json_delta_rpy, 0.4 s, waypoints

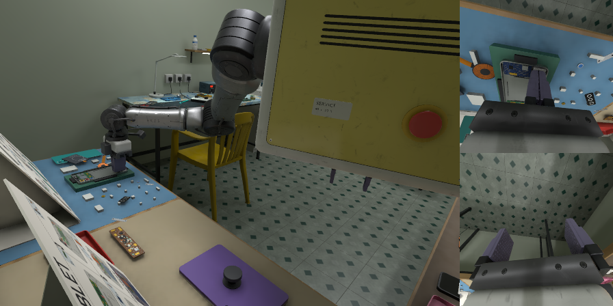R 448 -35 908, 0 0 -100, 0 -100 0, 94. L 164 685 885, 0 0 -100, -35 -94 0, 0. Base. Camera -499 28 1310, 87 34 -37, 40 -91 9

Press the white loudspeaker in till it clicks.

{"right": {"position": {"x": -0.5, "y": 0.0, "z": 0.0}}, "left": {"position": {"x": -0.1, "y": 0.1, "z": -4.4}, "rotation": {"roll": 0.1, "pitch": 0.1, "yaw": 0.0}}, "base": {"forward": 0.0, "left": 0.1, "turn_left": 0.0}}
